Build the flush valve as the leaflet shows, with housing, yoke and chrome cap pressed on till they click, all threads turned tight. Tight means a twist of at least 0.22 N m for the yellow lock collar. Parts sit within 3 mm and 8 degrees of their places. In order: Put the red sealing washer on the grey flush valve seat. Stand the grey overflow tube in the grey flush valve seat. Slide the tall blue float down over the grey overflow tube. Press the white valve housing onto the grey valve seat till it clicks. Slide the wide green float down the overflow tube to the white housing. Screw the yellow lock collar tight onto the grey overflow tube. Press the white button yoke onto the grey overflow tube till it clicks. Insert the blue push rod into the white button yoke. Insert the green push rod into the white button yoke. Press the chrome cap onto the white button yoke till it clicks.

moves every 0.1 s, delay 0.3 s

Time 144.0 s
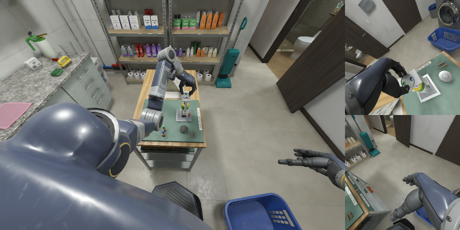C554 R607609282461580545590523536096t515488623i521606624m504606625r487607622l472604602e587624203 L521621381499600500400499503028t515477624i524434625m506433625r490460566l478461560e474610324 E532553

Lt500496500i500505500m500505500
Lt500495500i500505500m500505500
Lt500495500i500505500m500505500
Lt500495500i500505500m500505500
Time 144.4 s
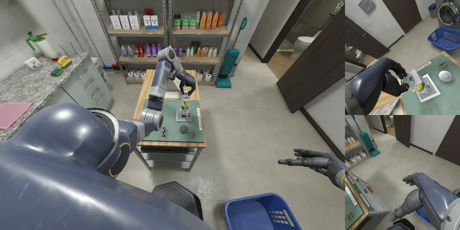C554 R607609282461580545590523536096t515488623i521606624m504606625r487607622l472604602e587624203 L521621381499600500400499503015t515471624i524442625m506440625r490460566l478461560e474610324 E532553

Lt500495500i499505500m500505500
Lt500495500m500504500
Lt500495500m500503500
L498501499t500495500
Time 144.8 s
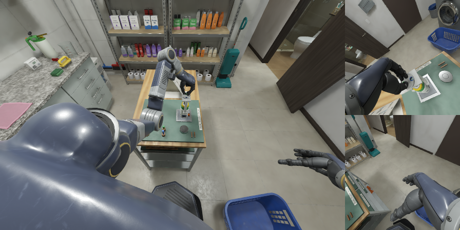C554 R607609282461580545590523536096t515488623i521606624m504606625r487607622l472604602e587624203 L521621381499600500400499503005t515466624i524447626m507446625r490460566l478461560e474610324 E532553

L497501499500500499500t500495500
L497501500t500497499i500502499m500502499
Lt501488496i499506498m499506497r500500498l500499498
Lr500500497l501500497
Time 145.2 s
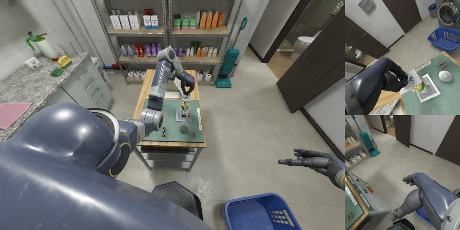C554 R607609282461580545590523536096t515488623i521606624m504606625r487607622l472604602e587624203 L521621381499600500400499503000t515461625i523449626m507449625r490460566l478461560e474610324 E532553

L498500499t500497499i499502499m500501499r500500497l501499497
Li499502499r500500497l501499498
Lr500500497l500500498
Lr500499498l500500498
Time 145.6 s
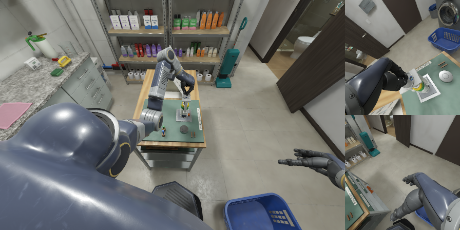C554 R607609282461580545590523536096t515488623i521606624m504606625r487607622l472604602e587624203 L521621381500600500400500503000t515458624i524450625m506451625r490460564l479461557e474610324 E532553

Lr500499498
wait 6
L498501499
hold
L498502500
L499502500
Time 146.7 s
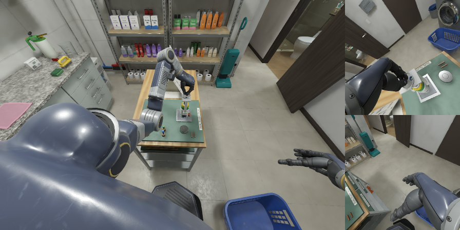C554 R607609282461580545590523536096t515488623i521606624m504606625r487607622l472604602e587624203 L521621381500600500400500503000t515459624i523450625m507450625r490459560l479460554e474610324 E532553

L499502499
L498502499
hold
hold
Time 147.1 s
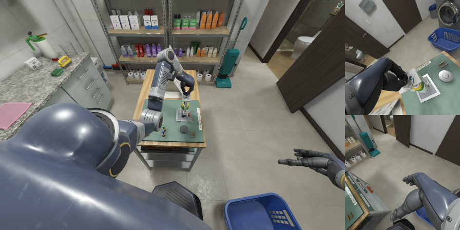C554 R607609282461580545590523536096t515488623i521606624m504606625r487607622l472604602e587624203 L521622381500600500400500503000t515459624i523450625m507450625r490459560l479460554e474611324 E532553

hold
L499501499
L499504499
L498505499
L498505500
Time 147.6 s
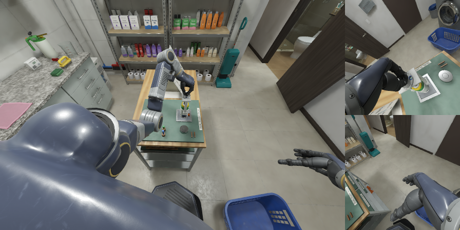C554 R607609282461580545590523536096t515488623i521606624m504606625r487607622l472604602e587624203 L521622381500600500400500503000t515459624i523450625m507450625r490459560l479460554e474611323 E532553

L498504500
L498505499t501491497i499504498m499504498r500500501l500500501
L498507499t502481492i498509496m499509495r500499500
L498508500t503473487i496513494m498512493r500499498l500499499
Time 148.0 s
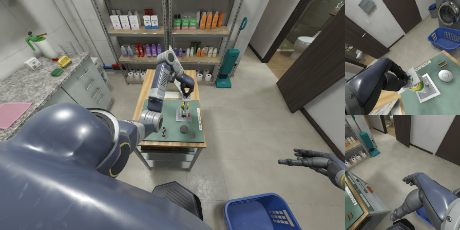C554 R607609282461580545590523536096t515488623i521606624m504606625r487607622l472604602e587624204 L521624381500600500400500503000t515459624i523450625m507450625r490459560l479460554e474612323 E532553

L499509500l501499498
L499510500t503475488r500499497
L499512500i499514494l500499498
L498513500m497510494r500499498
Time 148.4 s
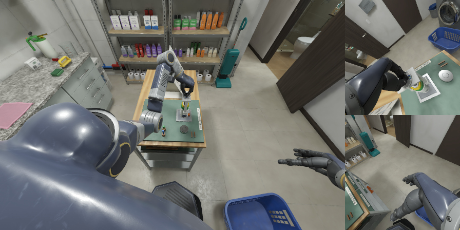C554 R607609283461580545590523536096t515488623i521606624m504606625r487607622l472604602e587624204 L521624382500600500400500503000t515457623i521450625m508452624r490458559l478459554e474612324 E532553

L498515500l500499498
L498516500l500500499
L498518499r499500499
L498519500
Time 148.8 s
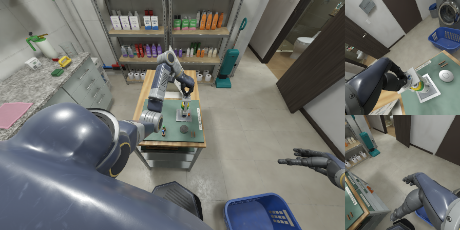C553 R607609283461580545590523536096t515488623i521606624m504606625r487607622l472604602e587624205 L521624382501600501400501503000t515457624i520450625m507453624r490457557l478458552e474612324 E532553

L498520500
L498521500
L498522500
L499502502499500500500
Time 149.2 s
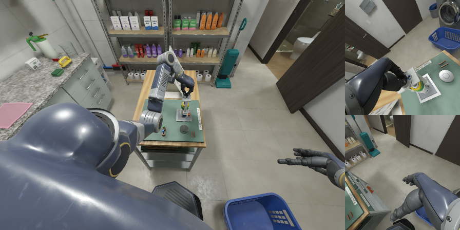C553 R607609283461580545590523536096t515488623i521606624m504606625r487607622l472604602e587624205 L521625383501600501400501503000t515457624i520450625m506453623r490457556l478458551e474612325 E532553

L498502501499500501500
hold
hold
hold
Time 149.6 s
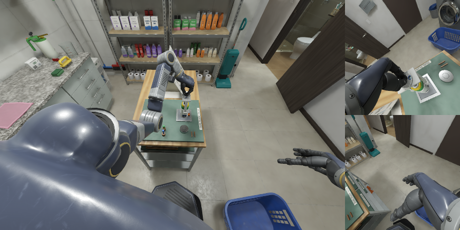C554 R607609283461580545590524536096t515488623i521606624m504606625r487607622l472604602e587623204 L521624382501600500400501502000t515457623i520450625m506453623r489457556l478458551e474611323 E532553

hold
hold
L498499498499500501500t503479490i500512495m499507496r500499499l500499499
L497494498t501488494i502507497m499503498r500499498l500499498
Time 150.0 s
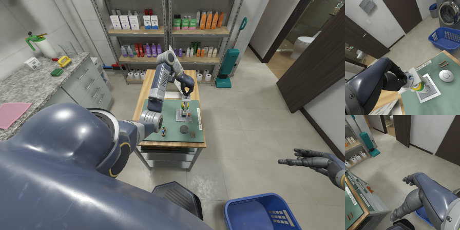C554 R607609282461580545590523536096t515488623i521606624m504606625r487607622l472604602e587624204 L521624382501600500400501502000t515457623i520450625m506453623r489457556l478458551e474612323 E532553

L498486499t500497498i502502499m499499501r500499498
L498481499t499501499i501500500m499498501r500499500l501500500
L499483499r500501503l501501503
L499489499r500502504l501502504
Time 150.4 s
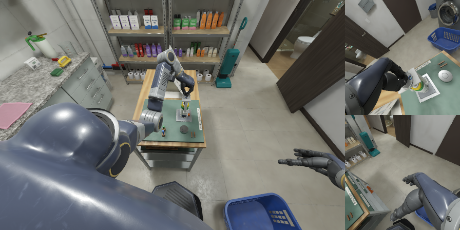C554 R607609282461580545590523536096t515488623i521606624m504606625r487607622l472604602e587624203 L521621381500600499400500502000t515457623i524450625m506452624r490456554l477457549e474610324 E532553

L498495499t500499500r500502504
Ll501501502
L498500500t500498500
Li499501499r500500501l501500501
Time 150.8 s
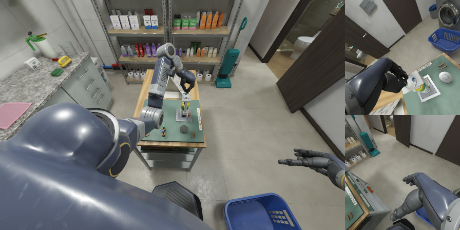C554 R607609282461580545590523536096t515488623i521606624m504606625r487607622l472604602e587624203 L521616381500600500400500502000t515459623i524449626m505451624r490458558l478459553e475608326 E532553

Lt499498500
Lt499504501i500493502m500502498
Lt499521504i502477505m499510485r500500501l500500501
Lt499532504i496457502m500511466r500501503l500500502
Lt500542499i491456496m500505461r500501505l501502503
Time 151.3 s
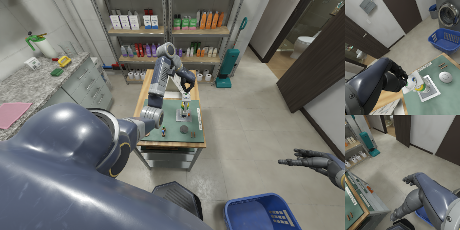C554 R607609282461580545590523536096t515488623i521606624m504606625r487607622l472604602e587624203 L521616381500600499400500502000t515458623i524449625m505451625r490458560l479459554e475608326 E532553

Lt501534496m501496469r500501505l500501504
Lt501522496i495486496m501496486r500500502l500501503
Li498495498m501498496r500500501
Lm501498498
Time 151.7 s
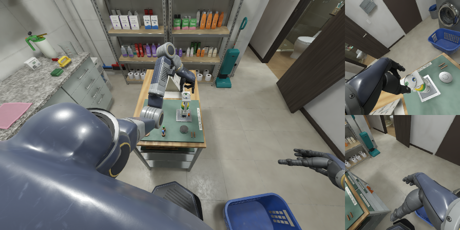C554 R607609282461580545590523536096t515488623i521606624m504606625r487607622l472604602e587624203 L521616381500600499400500502040t514490627i521409628m505462590r490459563l479460556e475608326 E532553

hold
hold
hold
hold
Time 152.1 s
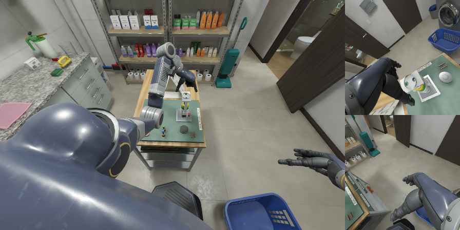C554 R607609282461580545590523536096t515488623i521606624m504606625r487607622l472604602e587624203 L521616381500600499400500502071t516512623i515396624m506456575r490460566l479461559e475608326 E532553

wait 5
L498495499t500488501i500507501
L497490497t500484501i500512501
L492491492500501499500t500486500i500511500
L487496487t500488500i500506499
R498500499 L480508480500502500500t500486500i500508499
L474520473500502500500t500486500i500511500
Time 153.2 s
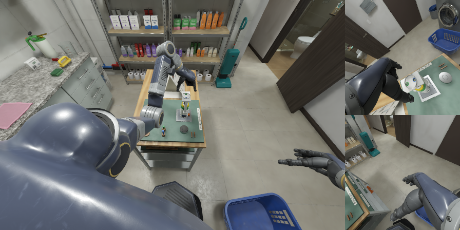C554 R607609282461580545590523536096t515488623i521606624m504606625r487607622l472604602e587624203 L520613380500600499400500503052t516499624i515407627m506456575r490460566l479461559e474608326 E532553

L472527471500502500500t500495500i500511500e483526475
L472528471500502500500t500498500e474524475
L472529470500503500500t500499500i500505500e469522474
L472529470499503500500i500504500e474520471
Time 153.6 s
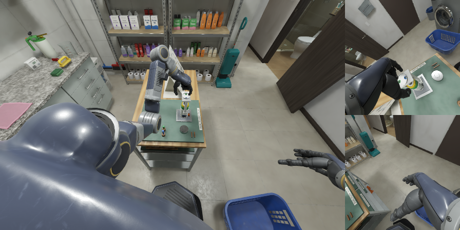C554 R607609282461580545590523536096t515488623i521606624m504606625r487607622l472604602e587624203 L513617372500600500400500505033t516485624i515417625m506456575r490460566l479461559e471614321 E532553

L472528470499503500500t500497499i500505499
L473528470500503500500t501481496i502520495m500500497r500500498l500499499
L472529470500502500500t500496499i500505499m500500499r500501500l501500500
L472529471499502500500t499504501i499494501m500500501r500500501
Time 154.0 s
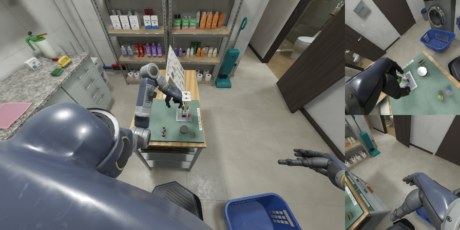C554 R607609282461580545590523536096t515488623i521606624m504606625r487607622l472604602e587624203 L501630359500600500400500508027t515482624i515425626m506456575r490460566l479461559e459625307 E532553

L476528475499502500500r500500501l500500501
L481525480500502500500
L488519488
L493512495
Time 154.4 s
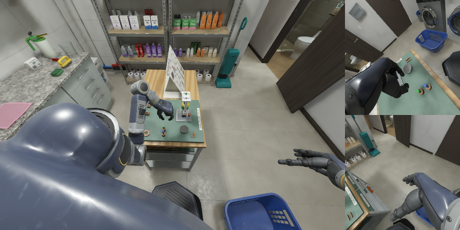C554 R607609282461580545590523536096t515488623i521606624m504606625r487607622l472604602e587624204 L489642346501600500401501512016t515475623i516432624m506456573r490460566l479461559e456633290 E532553

L496506498
L498502499
hold
hold
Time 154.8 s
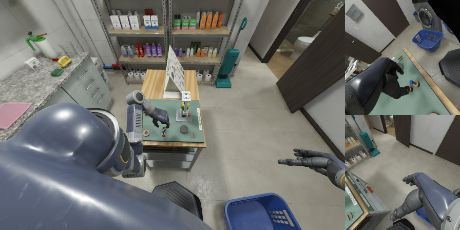C554 R607609282461580545590523536096t515488623i521606624m504606625r487607622l472604602e587624204 L484651340501600500401501514024t515480624i515426625m506456575r490460566l478461560e457635280 E532553

L499503500t500495500i500504500
L499507500
L499514500t500495500i500504500
L499519501t500496500i500504500
L499519500t500496500i500504500
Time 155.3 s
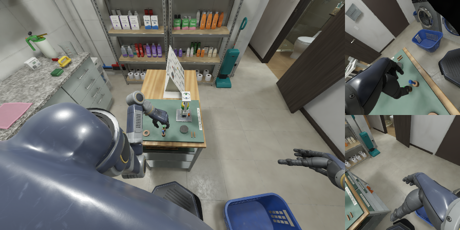C554 R607609282461580545590523536096t515488623i521606624m504606625r487607622l472604602e587624204 L484652340500600500401500514021t515478624i515428625m506456575r490460566l478461560e457635280 E532553

L499517500t500496500i500504500
L498512500t500496500i500504500
L498507499t500496500i500504500
Lt500496500i500504500
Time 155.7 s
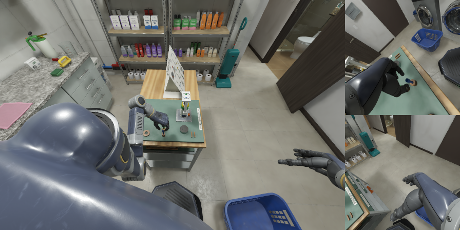C554 R607609282461580545590523536096t515488623i521606624m504606625r487607622l472604602e587624204 L484660340500600500401500514013t515473624i515433625m506456575r490460566l478461560e457635277 E532553

Lt500496500i500504500
Lt500496500i500504500
Lt500496500i501504500
Lt500496500i501505500
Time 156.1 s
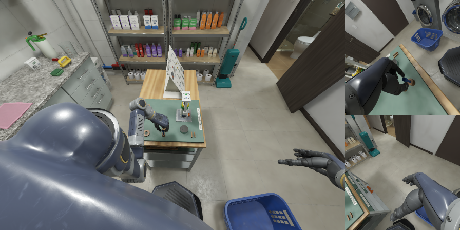C554 R607609282461580545590523536096t515488623i521606624m504606625r487607622l472604602e587624204 L484663340500600500401500514006t515468624i515438625m506456575r490460566l478461560e458635276 E532553

Lt500498499i500503499m500500499
Lt501494497i501507497m500500497r500500498l501500498
Lt501489496i501510496r500500497
Lm500500497r500500497l501500497
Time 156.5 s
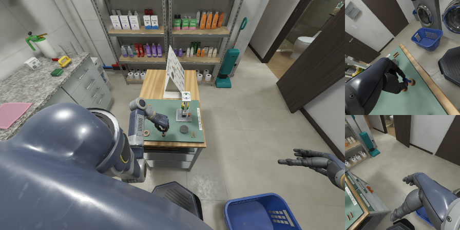C554 R607609282461580545590523536096t515488623i521606624m504606625r487607622l472604602e587624204 L484662340500600500401500514002t515465625i516440626m506456575r490460566l478461560e458635276 E532553

L498497500m500500497r500500497
L498491500m500500497r500500497l501500498
L499482500m500500497r500500497l500500498
L499474500
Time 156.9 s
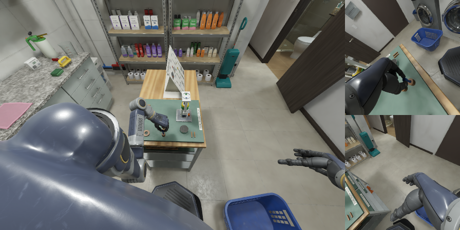C554 R607609282461580545590523536096t515488623i521606624m504606625r487607622l472604602e587624204 L484662340500600500401500514001t515465624i516442625m507456572r490460563l479461557e458635276 E532553

L500468501m500500497r500500497l500500498
L502464503e486495523
L507463508m500500497r500499498l500499498e478492531
L512464514e481488539
